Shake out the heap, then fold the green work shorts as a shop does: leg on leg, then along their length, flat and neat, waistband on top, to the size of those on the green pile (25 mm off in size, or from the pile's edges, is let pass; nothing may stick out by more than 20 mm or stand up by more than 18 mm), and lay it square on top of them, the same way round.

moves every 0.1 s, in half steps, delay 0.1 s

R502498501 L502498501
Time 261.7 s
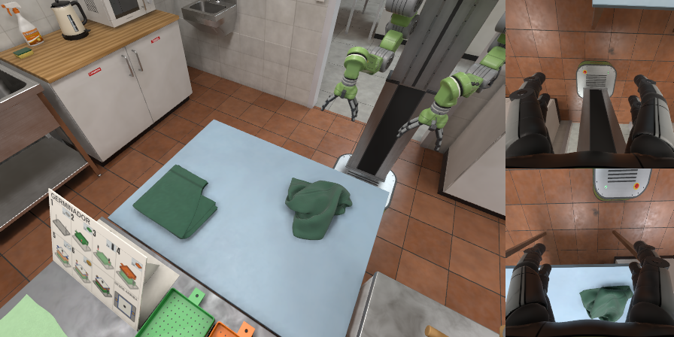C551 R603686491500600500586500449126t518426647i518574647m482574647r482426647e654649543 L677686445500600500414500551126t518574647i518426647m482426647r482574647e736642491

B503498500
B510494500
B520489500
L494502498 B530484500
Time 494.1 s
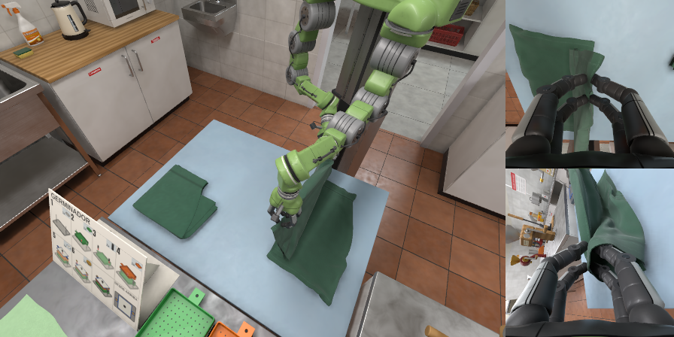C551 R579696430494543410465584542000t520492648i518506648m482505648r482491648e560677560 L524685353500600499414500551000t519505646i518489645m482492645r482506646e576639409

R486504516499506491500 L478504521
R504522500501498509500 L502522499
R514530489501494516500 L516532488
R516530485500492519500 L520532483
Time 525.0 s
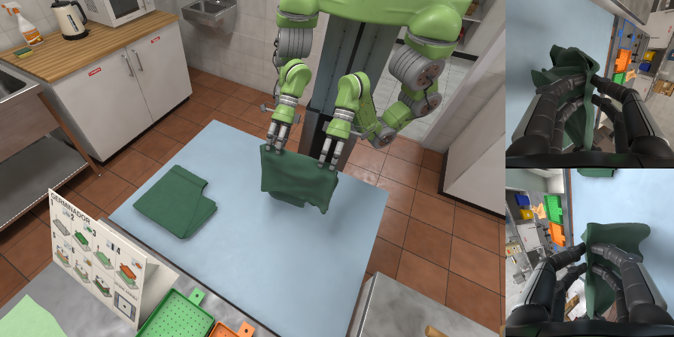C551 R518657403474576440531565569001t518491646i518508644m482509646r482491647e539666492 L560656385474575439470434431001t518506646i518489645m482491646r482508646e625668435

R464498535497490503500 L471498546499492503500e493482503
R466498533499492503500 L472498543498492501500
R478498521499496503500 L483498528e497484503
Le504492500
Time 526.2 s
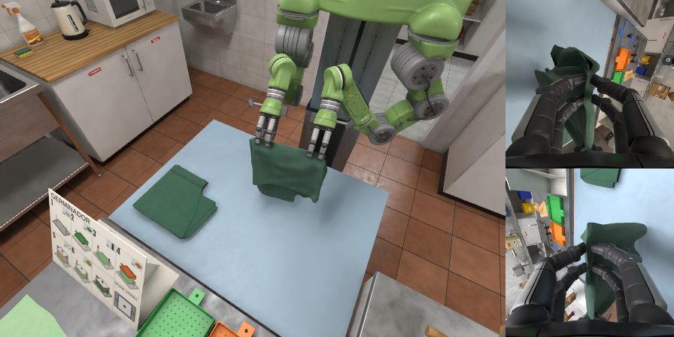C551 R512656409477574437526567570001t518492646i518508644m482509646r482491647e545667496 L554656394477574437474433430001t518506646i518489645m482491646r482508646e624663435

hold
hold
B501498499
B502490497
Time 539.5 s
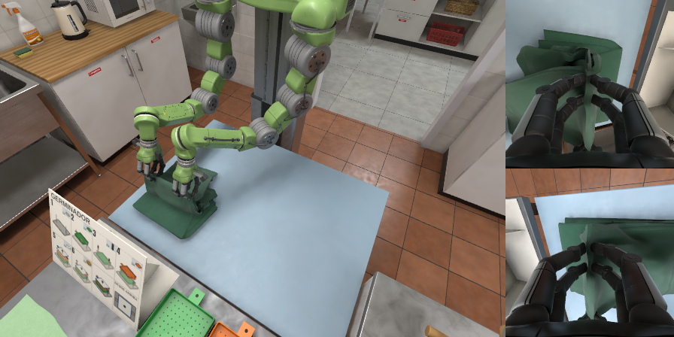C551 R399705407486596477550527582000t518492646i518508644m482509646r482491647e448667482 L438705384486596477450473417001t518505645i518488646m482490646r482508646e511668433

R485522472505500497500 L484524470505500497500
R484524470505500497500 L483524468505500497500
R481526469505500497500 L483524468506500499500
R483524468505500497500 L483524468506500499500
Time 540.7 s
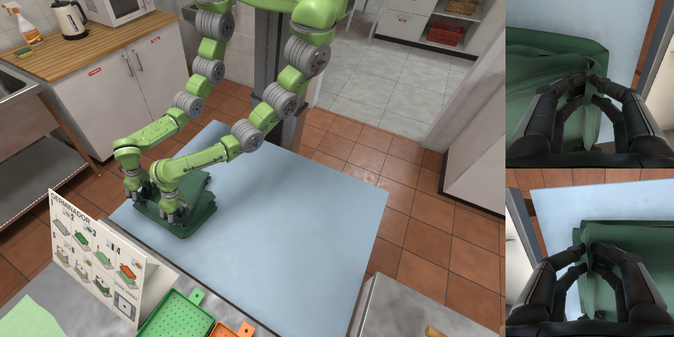C551 R389720390493599489552513585000t518492646i518508644m482509646r482491647e435656462 L428720367493599488449486415001t518505645i518488646m482490646r482508646e496656417

R494510490 L495510489
hold
hold
hold
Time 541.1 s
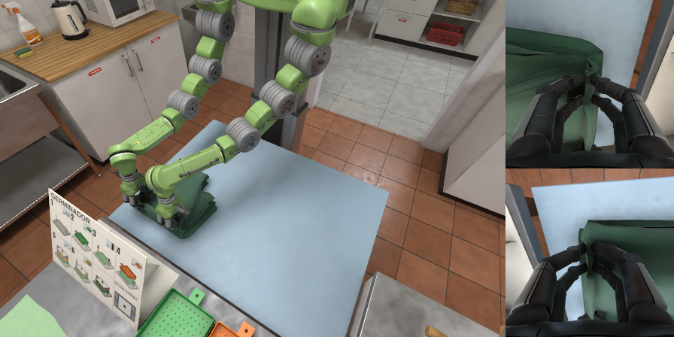C551 R388721388494599490552512585000t518492646i518508644m482509646r482491647e434654460 L427721365494599489449488415001t518505645i518488646m482490646r482508646e494653416

R499502498 L501500497
R498498497502500499500 L500496496502500499500
R498494497 L499492494
R498492497503500501500 L499490494502502499500
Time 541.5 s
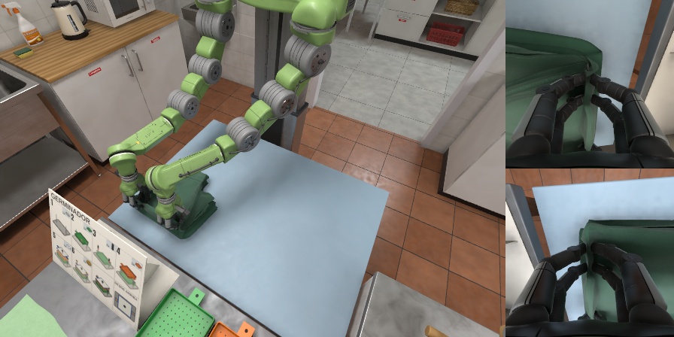C551 R388720388494599490552511585000t518492646i518508644m482509646r482491647e433653458 L427721364494599490449489415001t518505645i518488646m482490646r482508646e493652415

R499494498
hold
R502496503500500500500 Lt500474483
hold
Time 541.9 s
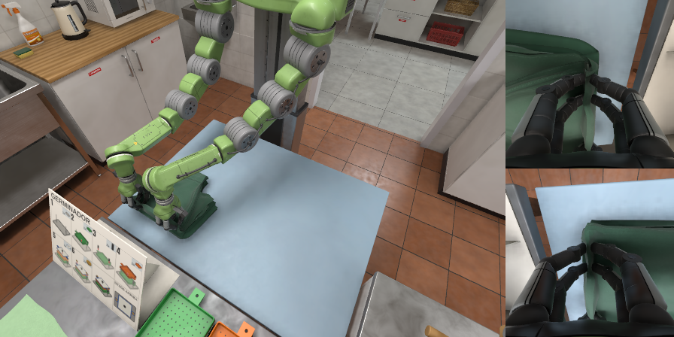C551 R387720387494599491552510585000t518492646i518508644m482509646r482491647e433652458 L426720363495599491448489415001t518505645i518488646m482490646r482508646e493651414

hold
R500500500i500465476 L500498500m500540472r500461472
R499500498t501518489i500475485m500471482r500530481 L501498497t500484489i500529483m500530481r500471481
R498498497t501497498i500499498m500497496r500503495 L501496497t500506498i500504496m500504495r500498495
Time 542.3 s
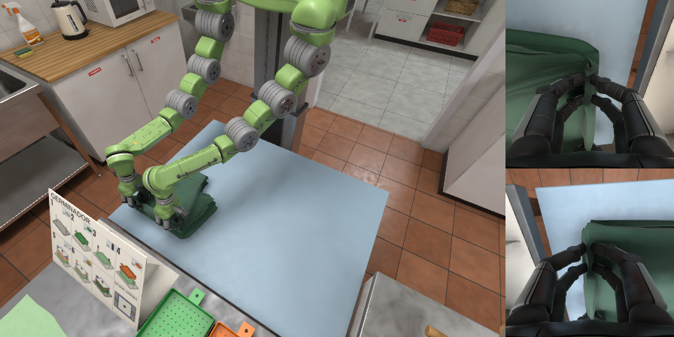C551 R387720387494599491552510585000t518492646i518508644m482509646r482491647e433651457 L426720363495599491448489415001t518505645i518488646m482490646r482508646e492651414

Rt500479500i500520502m500519500r500481499 L501496497t500524502i500483501m500481500r500521501
R501494497t500476501i500525503m500524501r500476500 L500496496t500526502i500478501m500477500r500525501
R501496497t500479501i500526503m500526502r500474501 L501496497t500523501i500475502m500475501r500527501
R501494497t500492500i500512501m500513501r500487501 L499494498t500509500i500488501m500488501r500513500
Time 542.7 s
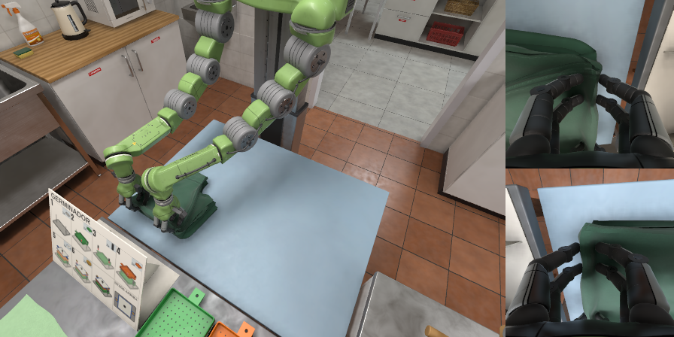C551 R386719386494599491552510585044t518469647i518529647m482529647r482471646e432650456 L425719362495599491448489415044t518531646i518471646m482471646r482530647e492650413

R501494497t500499500i500503500m500503500r500497500 L501494497t500501500i500497500m500497500r500503500
R501494497 L501494497
R499496498r500502500 L501494497i500502500m500502500
R498494497 L498494497
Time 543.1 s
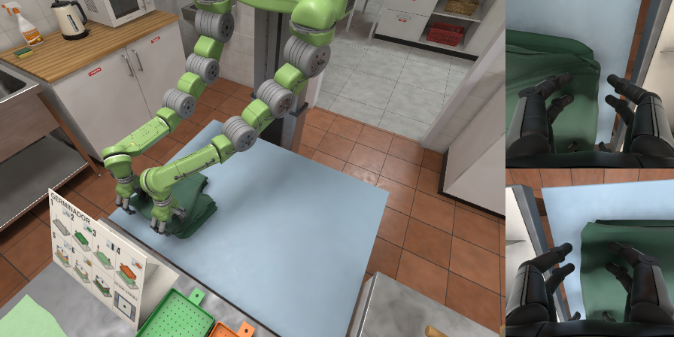C551 R386719385494599492552510585049t518467647i518533647m482533647r482467646e431649455 L425719361495599491448489415049t518532646i518467646m482467646r482533646e491648412

R498492497 L500494496r500499500
R502488499 L502490499
R503486501 L503484501
R503482501 L503482501
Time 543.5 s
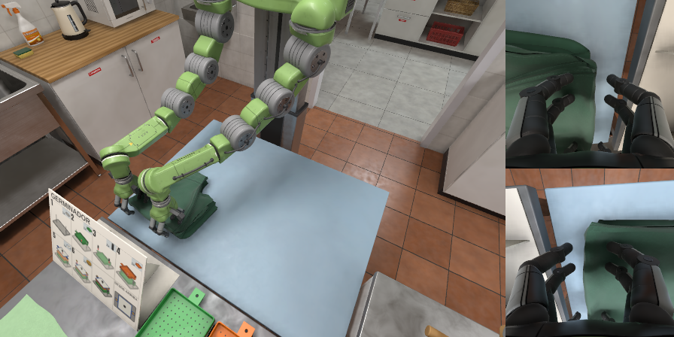C551 R385717384494599491552510585049t518468647i518533647m482533647r482468646e431648455 L424717360495599491448489415048t518532646i518468646m482468646r482532646e490647412

R502480503 L504480502
R505474508497500499500 L505472508
R507464512 L507464512498500501500
R508460514498500501500 L510460513
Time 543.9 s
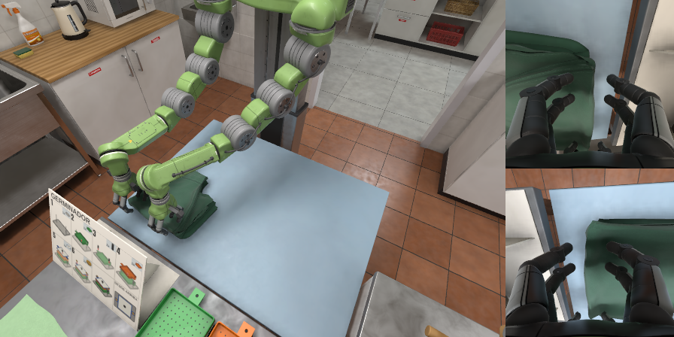C551 R386713384494599490552511585049t518468647i518532647m482533647r482468646e432649457 L425712361495599490448489415048t518532646i518468646m482468646r482532646e492648413

R510458513499500503500 L510460513497500502500
R510460513498500501500 L510460513
R508462509498500501500 L509464511498500501500
R504476507498500501500 L506476506
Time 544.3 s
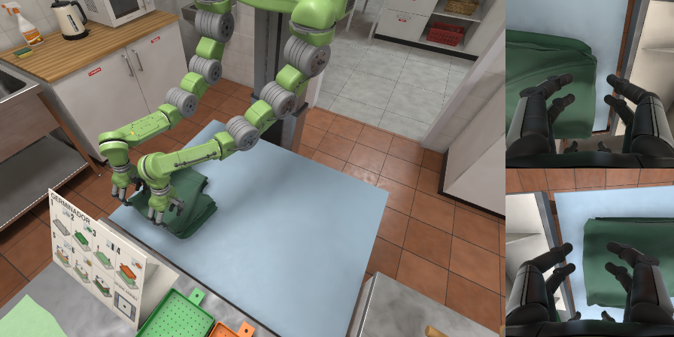C551 R387704387493599488552513585049t518468647i518532647m482533647r482468646e434650459 L426704363493599488449486415048t518532646i518468646m482468646r482532646e494651415

L502492503
hold
hold
hold
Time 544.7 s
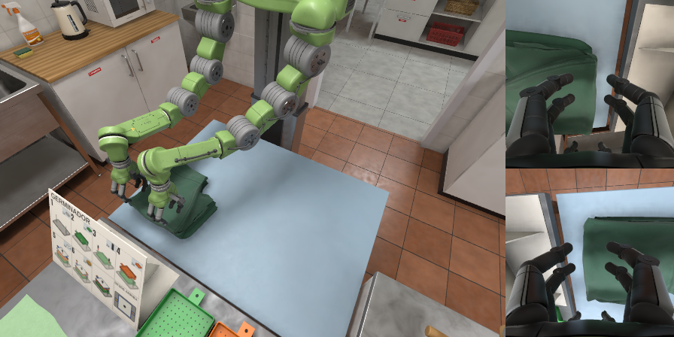C551 R387702387493599488551514585049t518468647i518532647m482533647r482468646e434650460 L426702364493599488449486415048t518532646i518468646m482468646r482532646e494651415

hold
R504496502 L506498501
R506496501
hold
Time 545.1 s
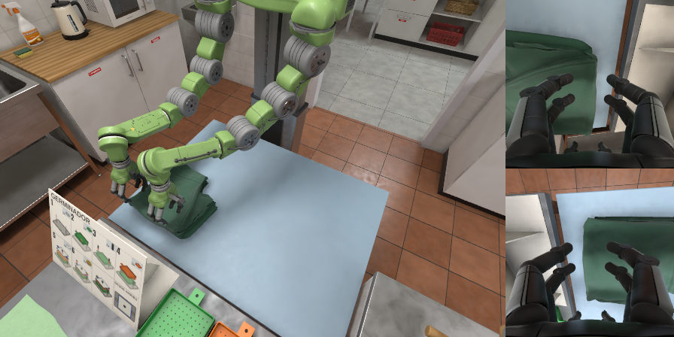C551 R388702387493599488551514585049t518468647i518532647m482533647r482468646e434650460 L426702364493599488449486415048t518532646i518468646m482468646r482532646e494651415

hold
hold
R504502507502500499500t500494500i500505500m500505500r500494500 L506504506t500506500i500494500m500494500r500506500
R505508511t500489500i500511500m500511500r500488500 L508508509502500499500t500511500i500488500m500488500r500511500
R506510513503500498500t500484500i500516500m500516500r500484500 L509510511503500498500t500516500i500483500m500483500r500516500
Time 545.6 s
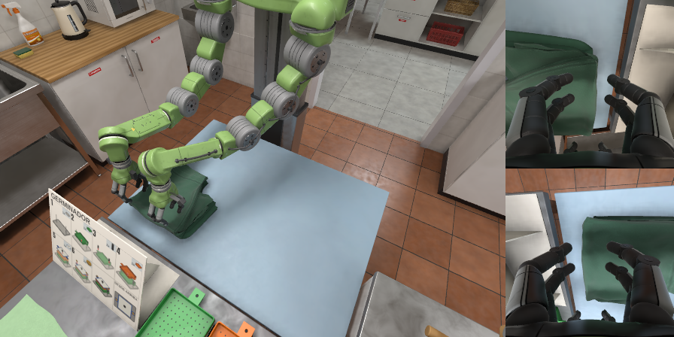C551 R388704388494599489552513585063t518460647i518539647m482539647r482461647e434651460 L427704365493599489448487415063t518540647i518461647m482461647r482539647e494651416

R507508512t500483500i500518500m500518500r500482500 L507508512503500498500t500517500i500482500m500482500r500518500
R507508512503500498500t500482500i500519500m500519500r500481500 L507510512503500498500t500518500i500481500m500481500r500519500
R506510513t500485500i500516500m500516500r500484500 L509510511503500498500t500515500i500484500m500484500r500516500
R506510513504500500500 L509510511503500498500i500490500m500490500
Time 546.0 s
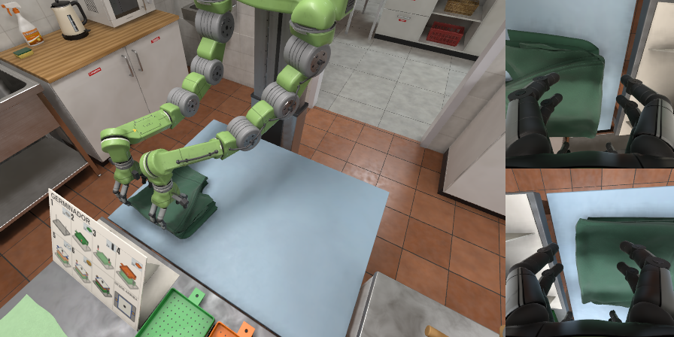C551 R389705390495599491552510585101t518441647i518558647m482558647r482442647e434652461 L428706367495599491448490415101t518559647i518441647m482441647r482558647e495652416

R507510512 L509510511503500498500
R507510512503500498500 L507510512503500498500
R507510512503500498500 L507510512503500498500
R507510512503500498500 L507510512
